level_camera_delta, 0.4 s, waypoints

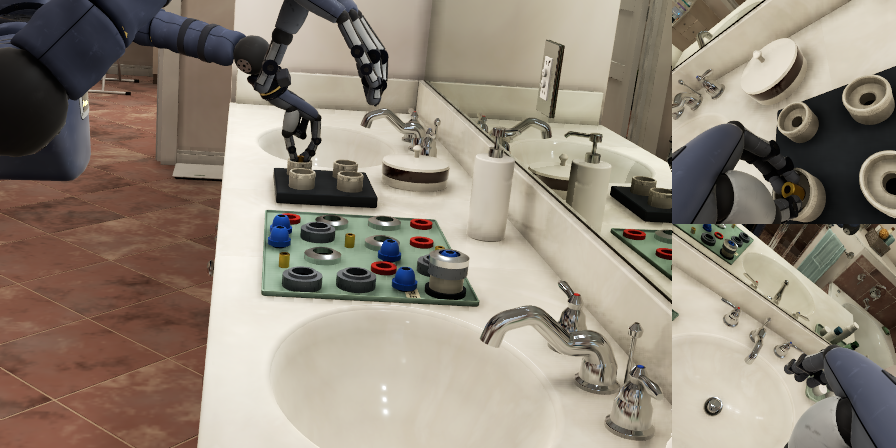R -7 162 1024, 0 100 0, 100 0 -1, 96, tips 15 -12 123, 21 106 124, 4 106 125, -13 107 122, -28 104 102. L -39 433 1861, 0 100 0, -88 0 -47, 7, tips 15 -36 125, 24 -59 125, 6 -59 125, -10 -43 56, -22 -41 51. Base. Camera 497, 2 29 96, 100 -8 0

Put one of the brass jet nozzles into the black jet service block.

R500500500 L500499500500501500506t500504500i500496500m500496500r499500500l501501500 B500500500
